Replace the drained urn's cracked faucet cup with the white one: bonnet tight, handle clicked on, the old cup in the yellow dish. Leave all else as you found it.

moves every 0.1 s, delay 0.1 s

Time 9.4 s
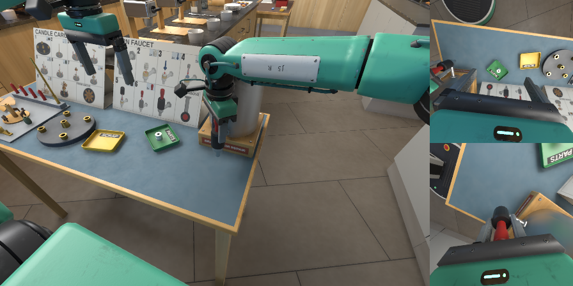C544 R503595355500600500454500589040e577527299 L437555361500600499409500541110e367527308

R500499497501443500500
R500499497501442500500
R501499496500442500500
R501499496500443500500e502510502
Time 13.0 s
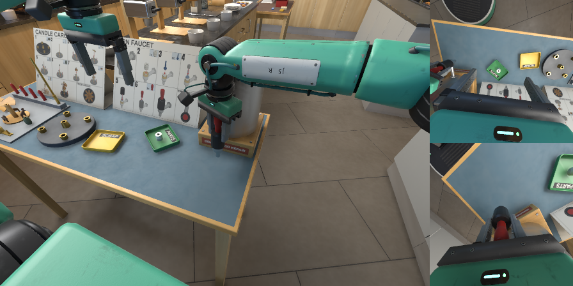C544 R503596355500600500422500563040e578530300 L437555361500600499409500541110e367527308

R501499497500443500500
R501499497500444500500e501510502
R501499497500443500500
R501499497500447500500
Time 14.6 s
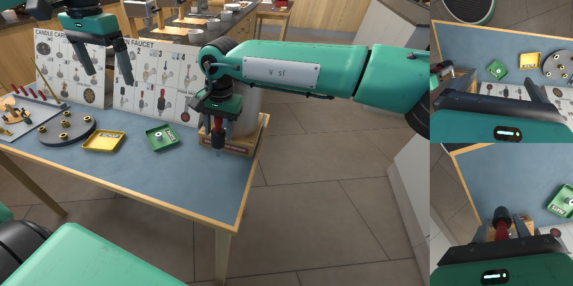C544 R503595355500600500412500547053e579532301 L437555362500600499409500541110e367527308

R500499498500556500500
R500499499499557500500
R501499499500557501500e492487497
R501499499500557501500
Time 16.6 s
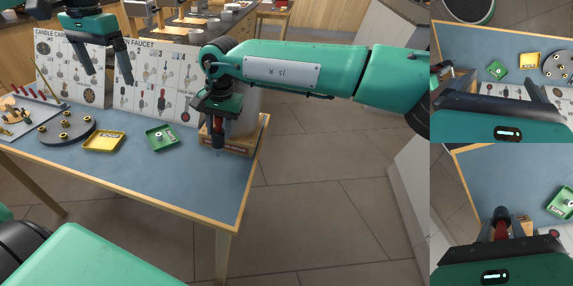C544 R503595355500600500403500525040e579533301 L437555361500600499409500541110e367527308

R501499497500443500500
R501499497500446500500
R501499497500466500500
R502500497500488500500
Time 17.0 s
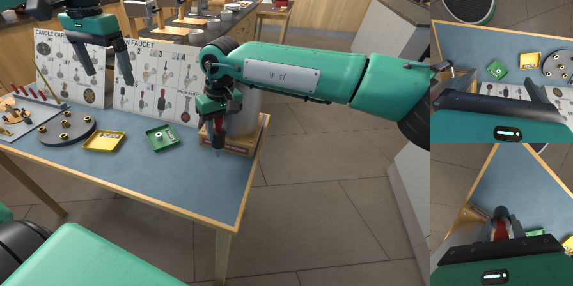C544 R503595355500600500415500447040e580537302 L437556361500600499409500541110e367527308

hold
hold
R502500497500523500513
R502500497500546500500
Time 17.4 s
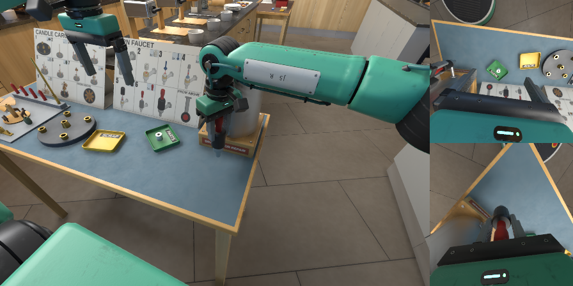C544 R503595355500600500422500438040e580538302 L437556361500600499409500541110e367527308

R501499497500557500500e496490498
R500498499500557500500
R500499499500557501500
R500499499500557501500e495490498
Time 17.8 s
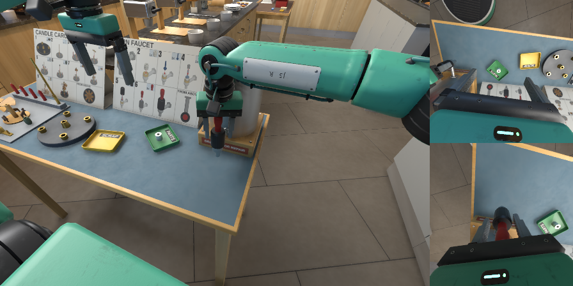C544 R503595355501600500400501507053e579534301 L437555361500600499409500541110e366527308

R501499499499557501500
R501498499500558500500
R501499498500557500500
R500499498500557500500e493488497
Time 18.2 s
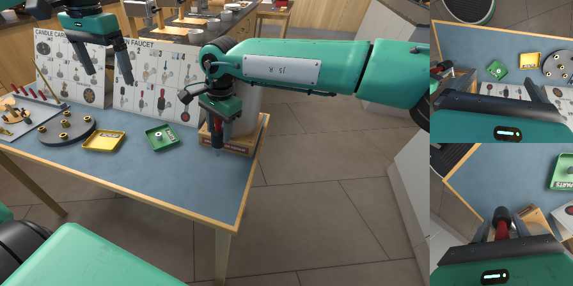C544 R504595355500600500438500579053e578529300 L437555361500600499409500541110e367527308

R500499499500557501500
R500498499500556501500
R501499498500556501500e492487496
R501499498500553500479
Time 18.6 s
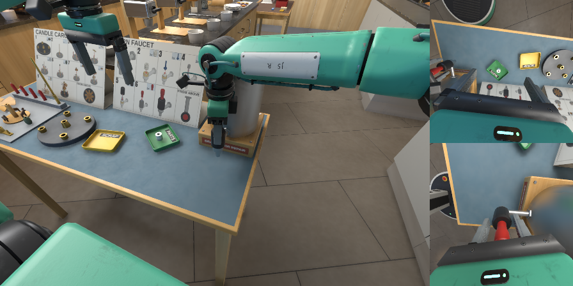C544 R503595355500600500518500598053e576524299 L437555362500600499409500541110e367527308

R500499498500533500500
R500499499500507500500
R500499498500478500500
R500499498500455500500
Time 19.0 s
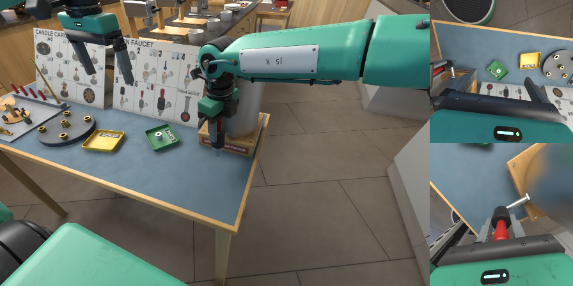C544 R504595355501600500561500579039e574519297 L437555361500600499409500541110e367527308

R500499498500444500500
R500499498500443500490
R500499498500443500500e503514505
R500499497501442500500
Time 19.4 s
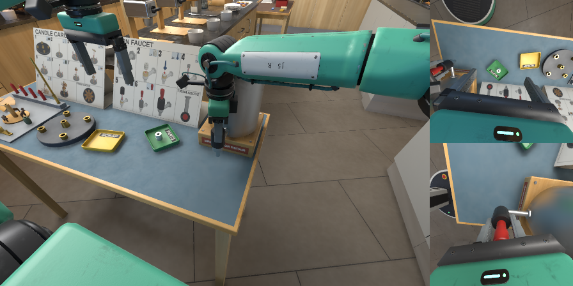C544 R504595355500600500495500600039e576525299 L437555361500600499409500541110e367527308

R500499497501441500500
R500499497501442500500
R500499497501442500500
R500499496501442500500e502511503
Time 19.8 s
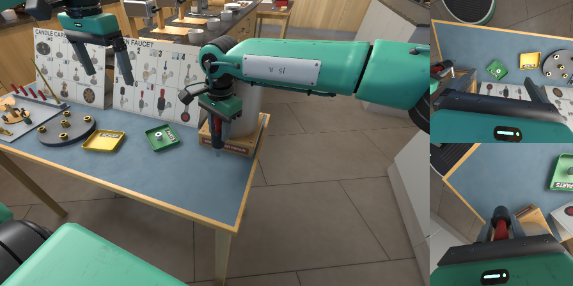C544 R504595355500600500423500563039e578531300 L437555361500600499409500541110e367527308

R500499496501442500500e501511503
R501499496501441500500e502512503
R501499496501441500500e501511503
R501499496500446500500
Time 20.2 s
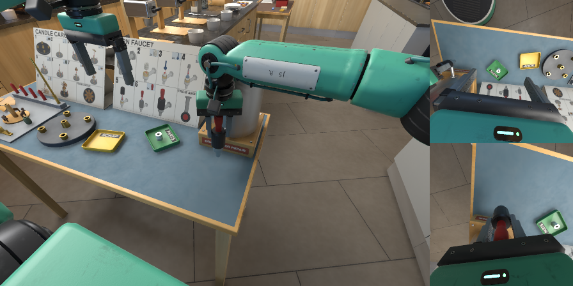C544 R503595355500600500401500484039e580535301 L437555361500600499409500541110e367527308

R502499496500466500500
R502499496500486500500
hold
hold
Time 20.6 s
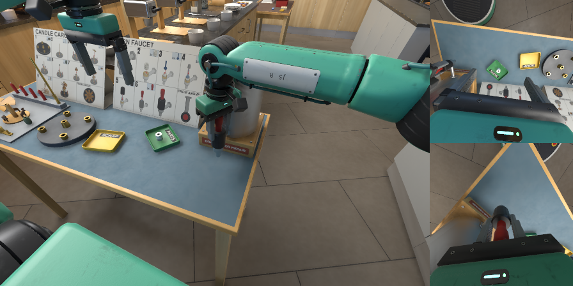C544 R503595355500600500421500438039e580537302 L437555361500600499409500541110e367527308

R502499496500522500514
R502499496500546500500
R502498498500556501500
R500499500500557501500e495492499
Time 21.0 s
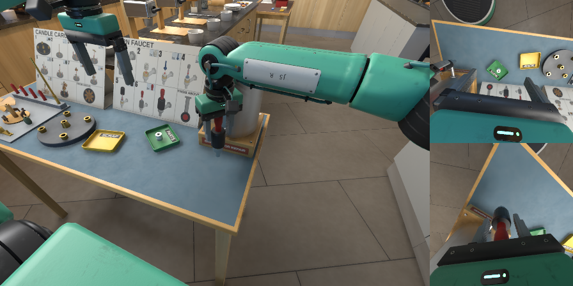C544 R503595355500600500406500466053e580536302 L437555361500600499409500541110e367527308

R500500500499557500500
R500499499499556500500
R501499498500557501500e496489498
R501499498500557500500
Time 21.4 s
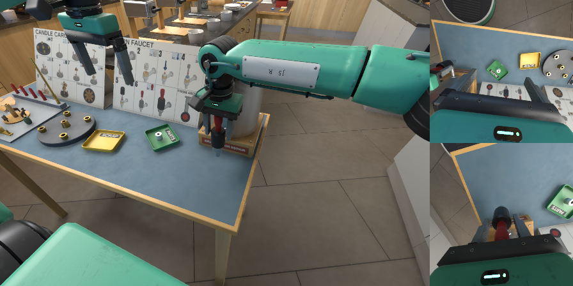C544 R503595355500600500412501547053e579532301 L437555362500600499409500541110e367527308

R501498498500557500500
R500499498500557500500
R500499499500557501500e493487496
R500499498500557501500
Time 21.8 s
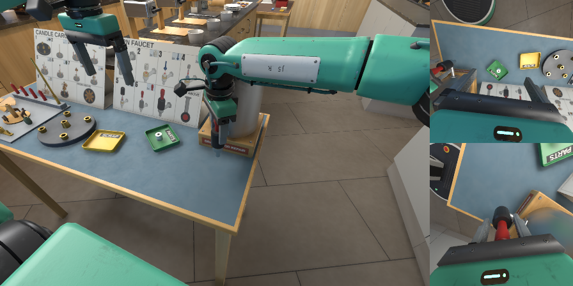C544 R503595355501600500476500597053e577527300 L437555362500600499409500541110e367527308

R501498499500557500500
R501498498500553500479
R500499499500533500500
R500499499500508500500
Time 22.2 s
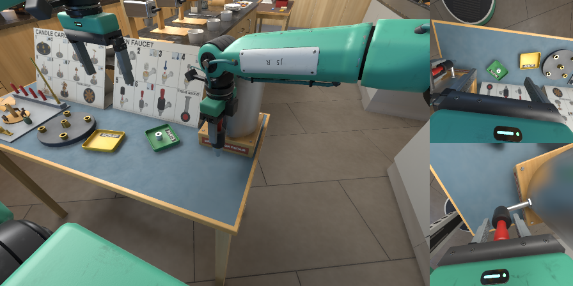C544 R503595355500600500554500584052e574521298 L437555361500600499409500541110e367527308

R500499498500478500500
R500499498500455500500
R500499498501444500500e506514505
R500499498501442500500
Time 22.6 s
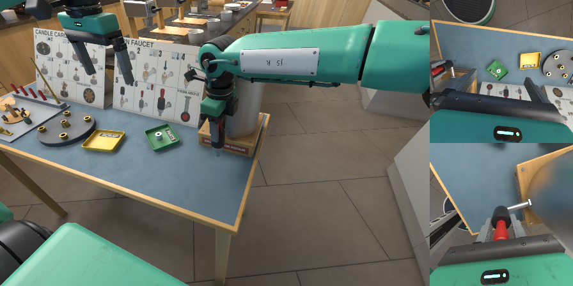C544 R504595355501600500535500594041e575522298 L437555362500600499409500541110e367527308

R500499498501442500500
R500499497501442500500
R500499497501442500500
R500499497500441500500e502512503
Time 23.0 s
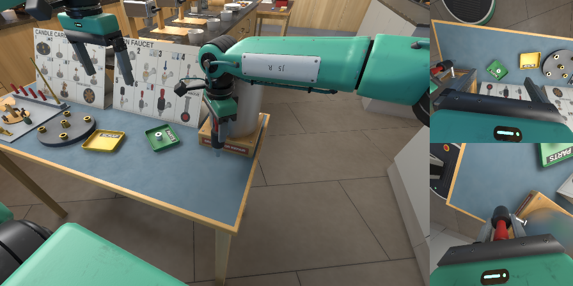C544 R504595355501600500455500589041e578528300 L437555361500600499409500541110e367527308

R500499497500442500500
R500499496500442500500
R500499496500443500500
R501499496500442500500
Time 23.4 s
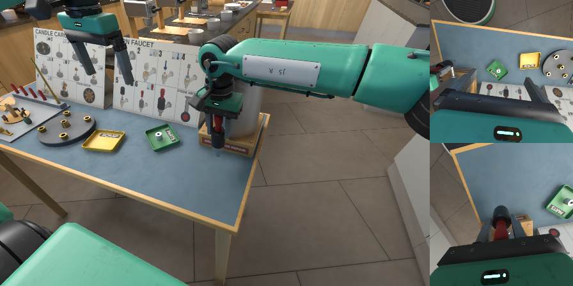C544 R503594355501600500403500526041e579533301 L437555361500600499409500541110e367527308

R501499496500442500500
R501499496500446500500e501509502
R502499496500465500500e500505501
R502500496500486500500
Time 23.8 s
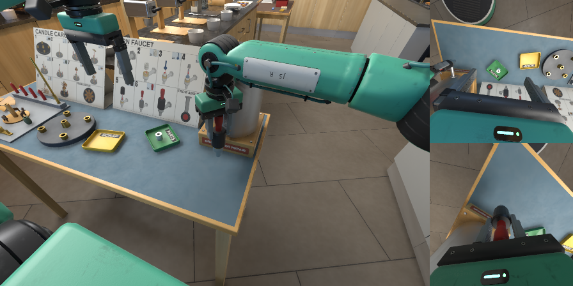C544 R503595355500600500415500448041e580537302 L437555361500600499409500541110e367527308

hold
hold
R502500496500523500512
R502500496500546500500
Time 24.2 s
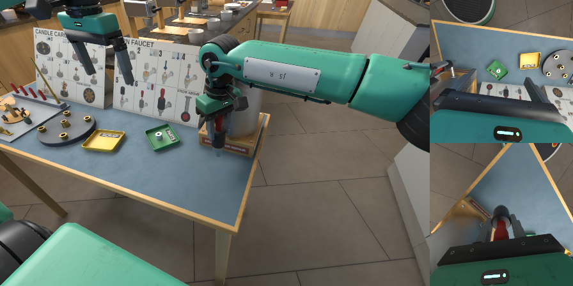C544 R503594355500600500422500438041e580537302 L437555361500600499409500541110e367527308

R502499497500555500500
R501498499499556501500e495490499
R500499500499557501500
R500499499500558500500
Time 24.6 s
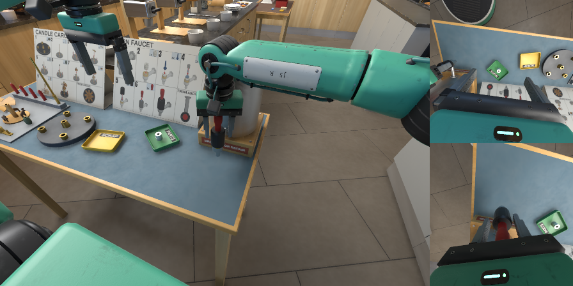C544 R503595355500600500400500506053e579534302 L437555361500600499409500541110e367527308

R500499498500557500500
R501499498500557500500
R501499499500557501500e495489497
R501499499500557501500
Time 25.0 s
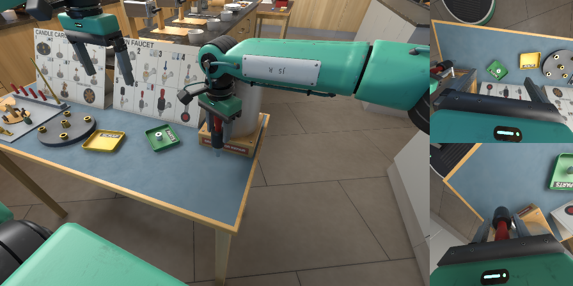C544 R503595355501600500438500579053e578530300 L437555361500600499409500541110e367527308

R500498498500557500500
R500499498500556500500
R500499499500556500500e492487496
R501499499500552501479
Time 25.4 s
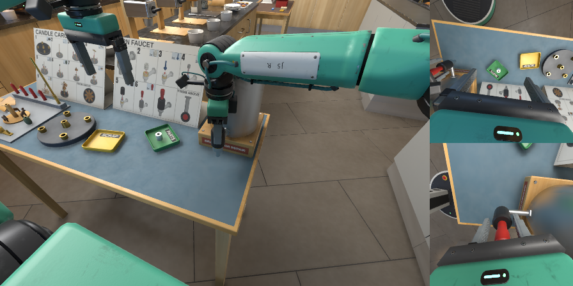C544 R503595355501600500517500599053e576524299 L437555361500600499409500541110e367527308

R501498499500533501500
R501499498500508500500
R500499498500479500500
R500499498500455500500
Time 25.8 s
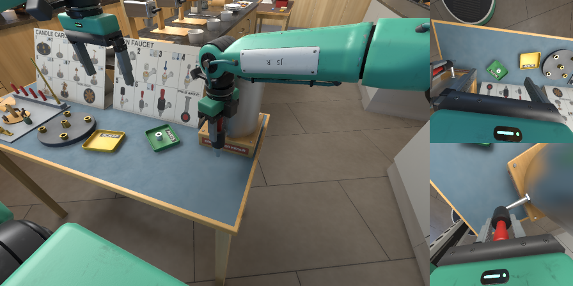C544 R504595355500600500561500579040e575521298 L437555361500600499409500541110e367527308

R500499498501445500500
R500499498501443500500e505514504
R500499498501442500500
R500499497501442500500
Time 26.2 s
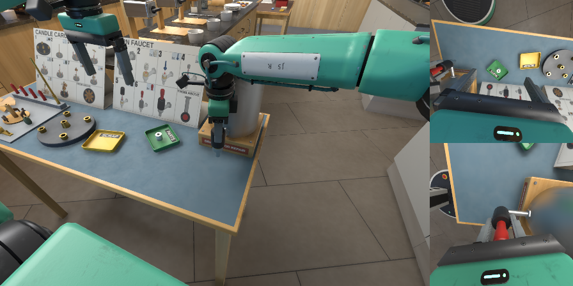C544 R503595355500600500494500600040e577526299 L437555361500600499409500541110e366527308

R500499497501442500500
R500499497501442500500
R500499497500443500500e501511503
R501499497500442500500
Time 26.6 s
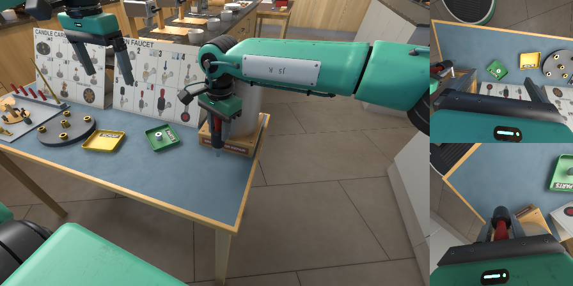C544 R503595355501600500422500562040e579531300 L437555361500600499409500541110e367527308

R501499497500442500500
R501499496500443500500
R501499496500442500500
R501498497500447500500
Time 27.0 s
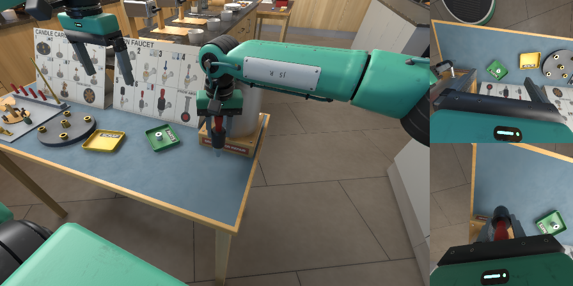C544 R503595355500600500401500484040e580535301 L437555361500600499409500541110e367527308

R501495498500465500500
R501491498
hold
hold
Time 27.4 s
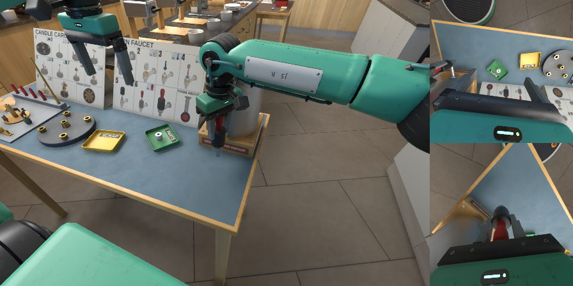C544 R503593355499600500422500438040e581537302 L437555361500600499409500541110e367527308

R501499499
hold
hold
R500498498
